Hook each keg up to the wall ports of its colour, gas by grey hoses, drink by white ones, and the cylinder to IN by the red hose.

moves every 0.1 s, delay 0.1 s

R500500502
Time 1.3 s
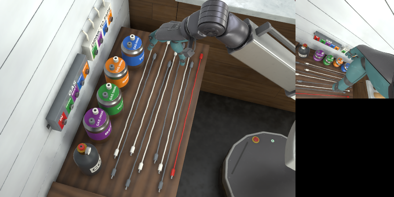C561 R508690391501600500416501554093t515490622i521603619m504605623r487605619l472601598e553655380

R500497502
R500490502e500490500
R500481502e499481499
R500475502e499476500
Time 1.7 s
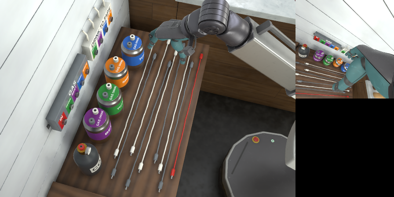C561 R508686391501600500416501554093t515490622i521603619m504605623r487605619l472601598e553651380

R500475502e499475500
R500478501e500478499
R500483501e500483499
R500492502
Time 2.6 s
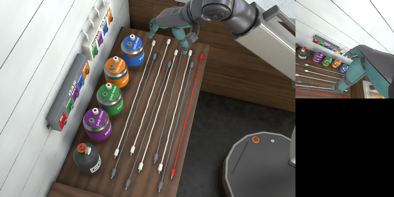C561 R508676391501600500416501554093t515490622i521603619m504605623r487605619l472601598e553641380

Ri501500500r500495501l500499500
Rm501500500r500474502l501486506
Ri502500500m502500500r501442488l504458504
Rm502500500r503437465l508440486
Rr504456462l508448469
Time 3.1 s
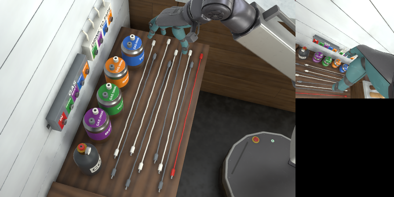C561 R508676391501600500416501554093t515490622i523603619m506605623r488550610l475561603e553641380

Rr503482470l506472471
Rl503493484
Rl502498495
Rr500499497l501499498 B500503500
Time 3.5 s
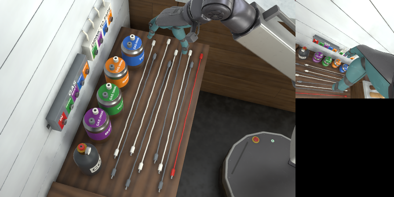C561 R508676391501600500416501554093t515490622i523603619m506605623r491532580l481533574e553641380

Rl501499498 B502514500
Rl501500498 B505529500
Rr500500499 B507543500
Rl501500498 B507550501
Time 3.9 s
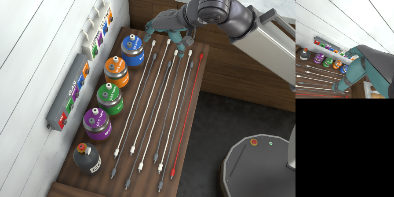C561 R501676383501600500416501554093t515490622i523603619m506605623r491531579l481533572e545641371

Rl501500499 B507552501
B507547500
B506537500
B503522500
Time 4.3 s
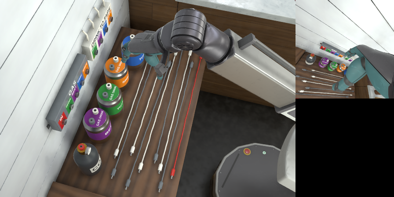C561 R487676367501600500416501554093t515490622i523603619m506605623r491531578l481532571e532641356

hold
hold
R501499502
hold
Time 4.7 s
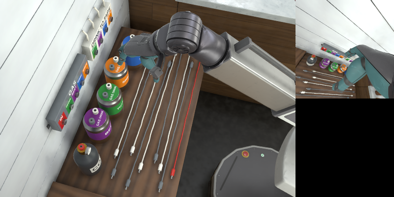C561 R487676367501600500416501554093t515490622i523603619m506605623r491531578l481532571e531641355

hold
hold
hold
R499507502500499500500t500502500i500499500m500499500
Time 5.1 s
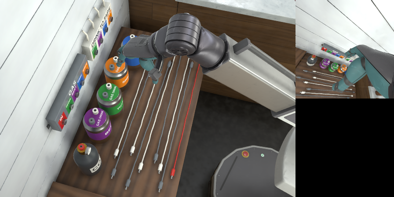C561 R486676366501600500416501554093t515490622i523603619m506605623r491531578l481532571e531641355

R497517502500498501500t500505500i500496501m500495500
R494534503500497501500t500508500i500493502m500492500
R492549503500496502500t500510500i500491503m500490500
R491560503501494502500t500511500i500492502m500489500
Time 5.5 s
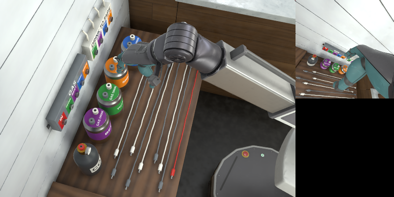C561 R484690366499600500413499550084t515498622i523597621m506597623r491531578l481532571e531654356

R490565503501494502500t500511500i500491502m500489500
R489568504500494502500t500511500i500492501m500489500
R489568504499494502500t500509500i500491501m500489500
R489568504499495502500t500507500i500490500m500489500
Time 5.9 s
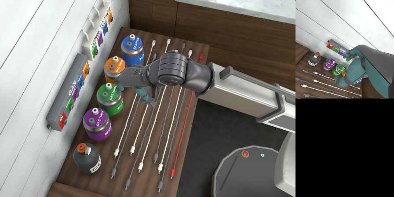C561 R479718367496600501409497542059t515511622i523586623m506584623r491531578l481532571e530680358

R489569504499495501500t500505500i500489500m500489500
R489569504499495501500t500505500i500490500m500489500
R489568503499495501500t500506500i500490500m500495500
R489569503499496501500t500507500i500495500m500496500
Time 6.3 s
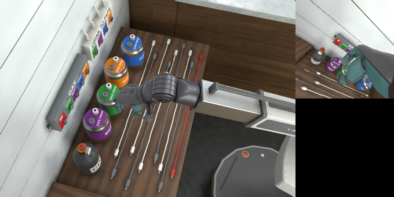C561 R475748368495600499407496535039t515518622i523573623m506571623r491531578l481532571e528706361

R489568503498496501500t500507500i500496500
R489568504498497500500t499500500m500499500
R489567504498497500500t501511497i500491499m500492498r500500498l501500498
R489568504498497501500t500501500i500499500m500499500r500500499l501500500
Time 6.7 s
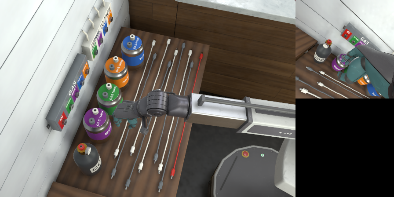C561 R470777369495600496405497531029t515524622i523568623m506568623r491531578l481532570e525731364

R489568504498497501500t500503500i500499500m500499500
R489568503498498501500i500504500m500503501r500500501
R489568503498498501500
R489569503498498501500
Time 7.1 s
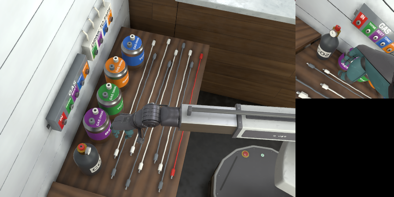C561 R466806369494600493404496527027t515526622i523568623m506568623r491531578l482532571e521756367

R488568504498499502500
R487559504498499502500
R488548505498500502500
R490533504
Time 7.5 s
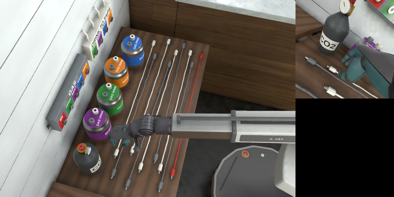C561 R461832371492599490404495526027t515526622i523569623m506568623r491531578l482532571e517778370

R494519503499500501500
R497507501
hold
hold
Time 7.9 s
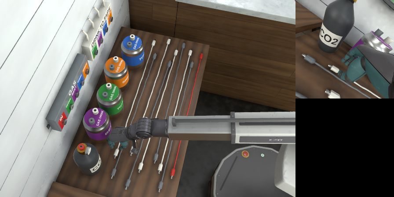C561 R459837371491599489404494526027t515526622i523569623m506568623r491531578l482532571e515783371

hold
R500500501
hold
R500500502
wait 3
R498502496t500502500i500498500m500499500
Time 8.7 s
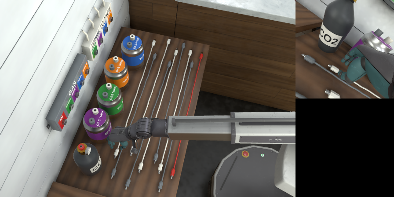C561 R459837371491599489404494526027t515526622i523569623m506568623r491531578l482532571e515783371

R495505491t500505499i500499500m500497499r500500499
R491508485t501513497i500496500m500493498r500499496l501500497
R488509481t499500500i500499500m501500500r500500499l501500500
R487512480t500496501m500502501l500500501
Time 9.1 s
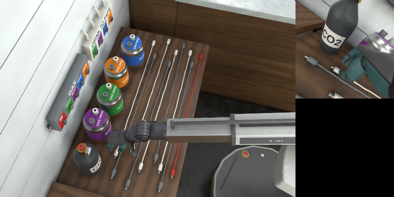C561 R456840367491599490404494526016t516534620i523566623m506564622r492531577l482532569e511786366

R489514482
R492515488t500497501r500500501
R496514493
R498511497
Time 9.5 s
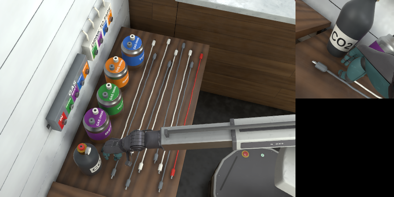C561 R452846360491599490404494526024t515528622i523567623m506567623r492531578l481532571e508792361

R500507500
R500503501
hold
hold
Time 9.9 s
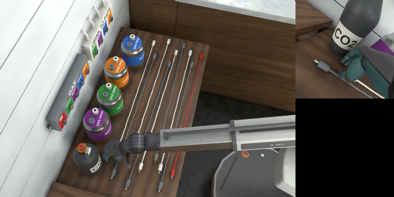C561 R452848359491599490404494526023t515528622i523567623m506567623r492531578l481532571e507793360

R502500500t500496500i500504500m500504500
R505499500t500495500
R506498500t500494500
R506499500t500495500
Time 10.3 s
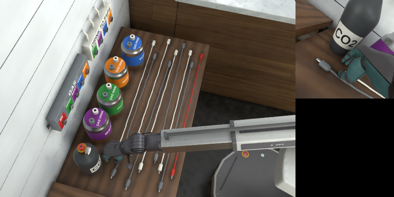C561 R453848359491599490404494526031t515525622i523570623m506570623r492531578l481532571e509793360

R506499499t500499500
R506499500t500501500
R505500506
R504500513
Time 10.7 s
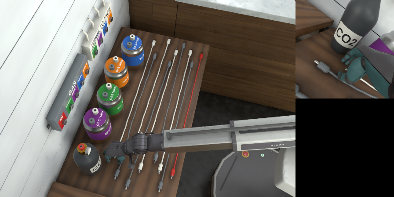C561 R455848359491599490404494526032t515524622i523571623m506571623r492531578l481532571e511792360

R504500517
R504500517
R504500516
R504499514
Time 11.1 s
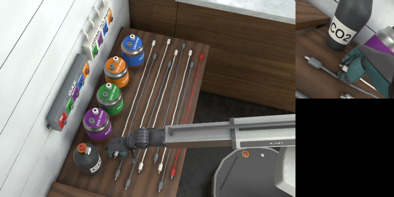C561 R457848365491599489404494526032t515524622i523571623m506571623r492531578l481532571e513792365

R503499510
R501500507
hold
hold
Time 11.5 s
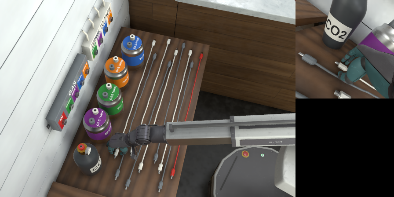C561 R458848369491599489404494526032t515524622i523571623m506571623r492531578l481532571e514792368

hold
R500501501500502500500t500503500i500498500m500496500
R500502501t500505500i500497500m500494500
R500502501500502500500i500497500
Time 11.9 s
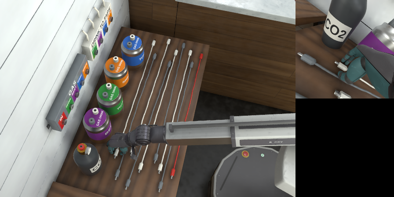C561 R458848369491599490404494528028t515526622i523569623m506567623r492531578l481532571e514793368

Rt500504500i500497500m500494500
Rt500504500i500497500m500494500
Rt500504500i500497500m500494500
Rt500504500i500497500m500494500
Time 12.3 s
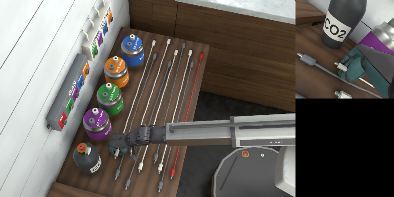C561 R458848369491599490404494529019t515529622i523565623m506560623r492531578l481532571e514793368

Rt500505500i500496500m500494500
Rt499500500m500499499
Ri500496500
R500502501i500496500
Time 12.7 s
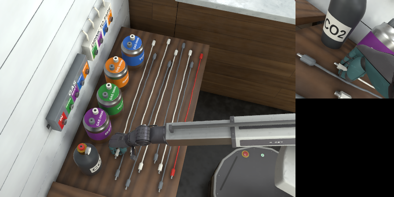C561 R458848369491599490404494529016t515530622i523561623m506559623r492531578l481532571e514793368

Ri500496499
Ri500496499
Rt500506499i500499500m500497499r500500499
Rt501514496i499495499m500493497r500499496l501500497
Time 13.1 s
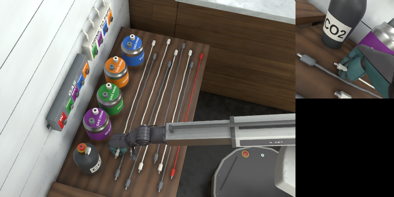C561 R458848369491599490404494529014t515530622i524559622m506559623r492531578l481532571e513793368

Rt502522491i498491497m499489495l502499496
R500501501t502523491i498489497m499489495r500499496
R500500501i498489496m499488494r500499496l502500496
Rm500488495r500499496l502500496
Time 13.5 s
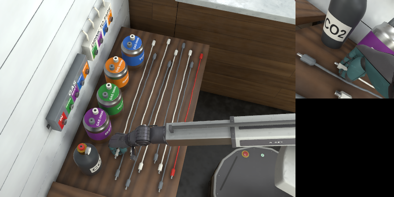C561 R458848369491599490404494529012t515532621i523559622m506558623r492530574l483531566e514793368

Rr500499496l501500496
Rr500499496l501499496
R500499501
R500494501500500501500i498489497r500499496l501500496
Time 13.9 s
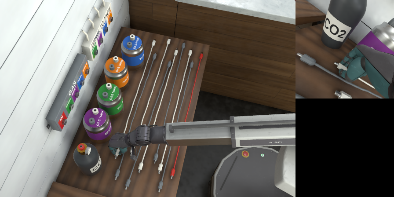C561 R458848369491599490404494529012t515532622i523558622m507558623r492529570l483530561e514793368

R501485501501499502500
R502470502505498503500r500499496
R505457504510496503500
R511455512518494502500
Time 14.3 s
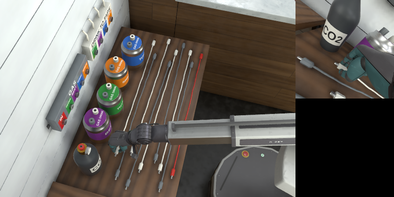C561 R459836370488599497404489525011t515532622i523558622m507558623r492528566l484531558e517784366

R516459521524493500500t503523491r500500497l500500499
R518460528528493499500
R516458532529494499500
R511459535529496498500
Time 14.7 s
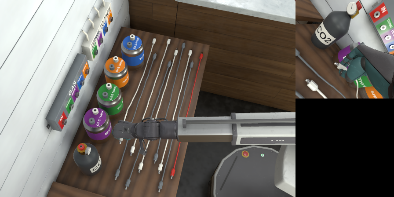C561 R466818382487593533402483509011t515532622i523558622m507558623r492528565l483531556e524771365

R505460539530498497500
R498462542530499497500
R492465543530499496500
R486468544530500495500
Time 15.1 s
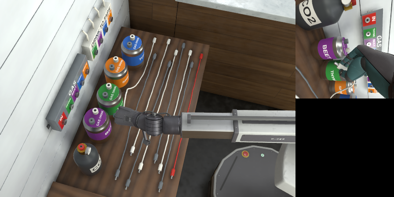C561 R466802399489572568401486499011t515532622i523558622m507558623r492528564l483531556e524764366

R482471545530502494500
R477474546529503494500
R473478545528503493500
R472483540526503493500
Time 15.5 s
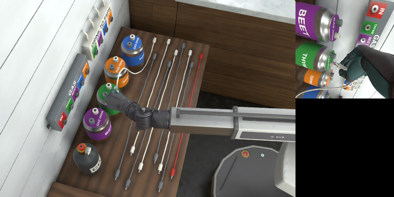C561 R457789419497539592400496499011t515532622i523558622m507558623r492528564l483531556e511764372

R474487535523502494500
R481492525517502495500
R489496516510501497500
R495498508505500499500
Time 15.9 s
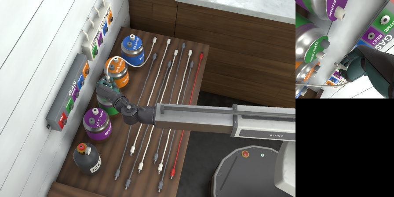C561 R450784430502517599400504502011t515532622i523558622m507558623r492528564l483531556e502767377

hold
Ri499491497m498488494r499501498
hold
R500501501
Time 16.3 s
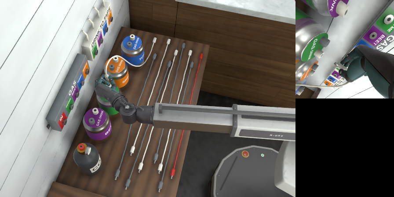C561 R449784431502514599400504501011t516532622i524558622m506558623r492528564l483531556e500768378

R500508503
R500517505501500499500
R500522505
R500522504
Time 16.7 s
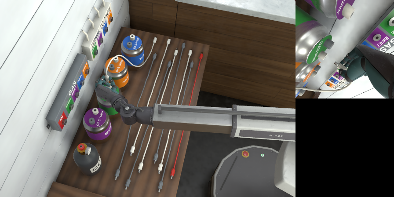C561 R449790432502513599400505501011t516532622i524559622m505558623r492528564l483531556e500774379

R500516503
R500510502
R500505501
hold
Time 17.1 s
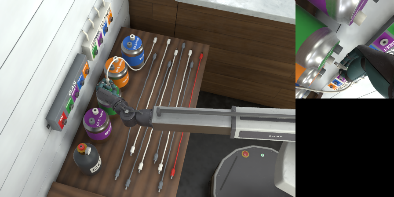C561 R449795432502513599400505501011t516532622i524559622m505558623r492528564l483531556e499778379

hold
hold
hold
hold
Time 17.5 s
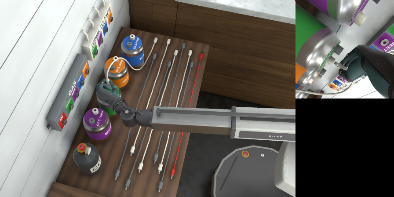C561 R449795432502513599400505501011t516532622i524559622m505558623r492528564l483531556e499778379

Rt501522491i498489497
hold
hold
R501500502501500499500
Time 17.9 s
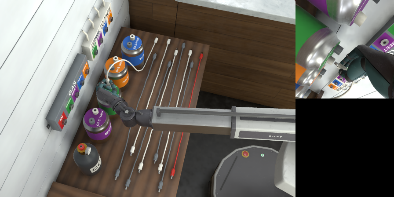C561 R449795432502513599400505501011t515532622i524558622m505558623r492528564l483531556e499778379

R500500503502500498500
R500502503502500499500
R500504502
R501504501
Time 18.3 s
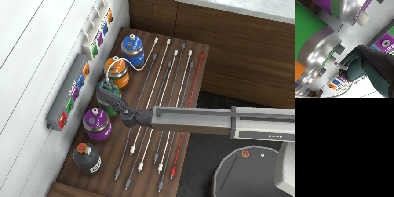C561 R449796433502511599400506501011t515532622i524558622m505558623r492528564l483531556e499780380

R500504501
R500504501
hold
hold
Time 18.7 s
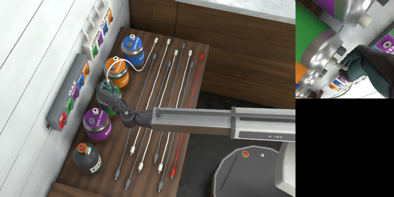C561 R449797433502511599400506501011t515532622i524558622m505558623r492528564l483531556e499781380

hold
R501504501500500501500
R501506501499500502500
R502508502
R502509502
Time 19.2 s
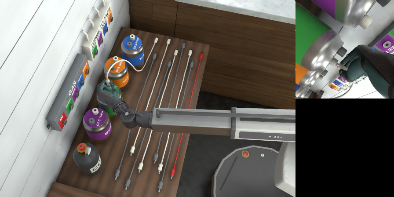C561 R449798433502511599400504501011t515532622i524558622m505558623r492528564l483531556e500782380

R502509502
R502509502
R502508502
hold
